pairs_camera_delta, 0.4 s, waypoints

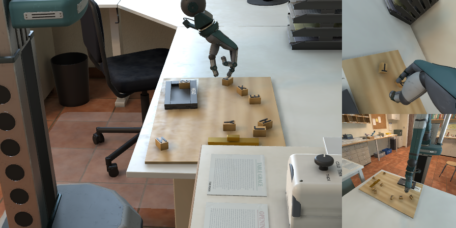R 163 -130 1785, -4 98 21, 96 -1 27, 15, tips 16 25 124, 15 68 125, 6 43 73. Base. Camera 732, -4 -90 -43

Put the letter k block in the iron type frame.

position x=+55 y=+13 z=-10 rotation rx=-4.3 ry=-6.8 rz=-1.1 grip=+4 thumb thumb_x=+0 thumb_y=-2 thumb_z=+1 index index_x=+0 index_y=+2 index_z=+1 middle middle_x=+0 middle_y=+0 middle_z=+2 | base forward=+0 left=+0 turn_left=+0.0
